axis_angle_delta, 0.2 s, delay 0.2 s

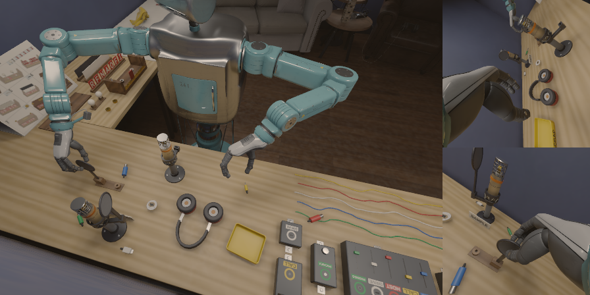R 565 -299 162, 0 21 -98, 100 1 0, 23, tips 15 28 124, 21 66 126, 4 66 125. L 488 267 232, 39 2 -92, -44 88 -16, 52, tips 15 -13 124, 21 -81 125, 4 -80 125. Base. Camera 834 302 823, -58 -15 -80, -26 97 0

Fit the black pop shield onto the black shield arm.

right position: 0.0 0.0 -0.1; rotation: -0.02 0.75 -0.66 0.1; gripper: 1.4; thumb: 0.0 0.5 0.0; index: 0.0 -0.6 0.0; middle: 0.0 -0.5 0.0
left position: 0.0 0.0 0.0; rotation: -0.05 -0.73 -0.68 0.2; gripper: 5.2; thumb: 0.0 0.0 0.0; index: 0.0 0.0 0.0; middle: 0.0 0.0 0.0
base: 0.0 0.0 0.0
